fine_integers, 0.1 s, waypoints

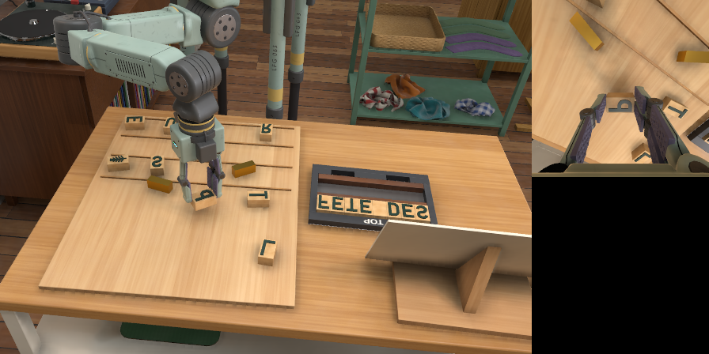R 691 177 68, -1 0 -100, -75 66 0, 44. Base. Camera 1369 521 728, -73 -23 -64, -33 94 3
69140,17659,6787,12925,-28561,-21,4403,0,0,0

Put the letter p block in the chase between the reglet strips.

66563,21605,8471,7395,-30237,36,3739,-9,-16,-6
